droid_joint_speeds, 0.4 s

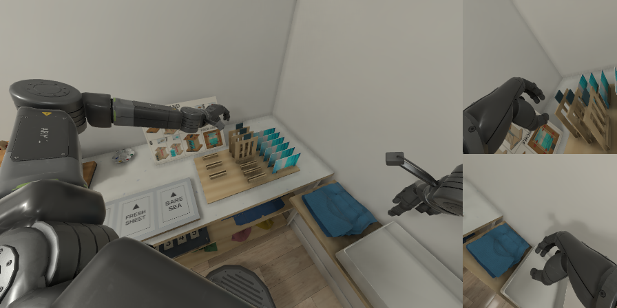R joints 110 66 -112 128 -123 86 -82, 417 -311 264, 0 0 -100, 83 -56 0, 34, tips 15 22 125, 23 71 125, 6 71 126, -10 40 66, -21 39 60. L joints 107 59 -128 102 10 -31 102, 601 296 259, 49 -9 -87, -87 4 -49, 29, tips 15 -25 124, 24 -69 126, 6 -69 125, -10 -40 66, -21 -39 59. Torso joints 394. Base. Head 23 46. Camera 66 32 667, 64 27 -72, 39 -92 0

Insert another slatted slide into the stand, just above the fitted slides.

[0.00, 0.00, 0.00, 0.00, 0.01, 0.00, 0.00, 0.64, 0.000, 0.000, 0.000, 0.000, 0.000, 0.000, 0.000, 0.000, 0.000, 0.000, 0.000, 0.000, 0.000, 0.000, 0.000, -0.11, -0.44, 0.26, -0.13, 0.88, -0.78, -0.16, 0.70, 0.000, 0.000, 0.000, 0.000, 0.000, 0.000, 0.000, 0.000, 0.000, 0.000, 0.000, 0.000, 0.000, 0.000, 0.000, -0.002, 0.000, 0.000, 0.000, 0.00, 0.00]
